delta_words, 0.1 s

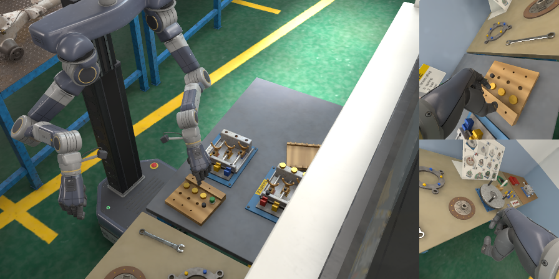R -425 1137 805, 0 100 0, 9 0 -100, 10, tips 18 29 106, 18 65 108, 6 43 74, -10 40 66, -21 39 59. L -71 1275 1053, 0 100 0, -38 -1 93, 22, tips 15 -21 124, 15 -72 125, 6 -43 74, -10 -41 66, -21 -40 60. Base. Camera 1358, -1 71 70, 100 2 0

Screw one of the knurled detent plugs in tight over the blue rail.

R right 0 open 1t500500500i500500500m500500500r500500500l501500500 L left 6 down 15 near 15 ccw 1 close 1t500500500i500501500m500500500r500500500l500500499 B500500500
